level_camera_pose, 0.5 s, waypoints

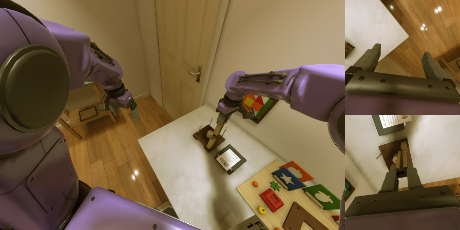R 243 439 359, 0 100 -1, -87 0 -50, 23. L -210 385 354, 0 100 0, -95 0 30, 94. Base. Camera 715, 0 74 68, 100 0 0
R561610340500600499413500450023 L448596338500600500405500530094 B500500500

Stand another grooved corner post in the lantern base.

R544606360500600500413500451000 L447596338500600500405500530094
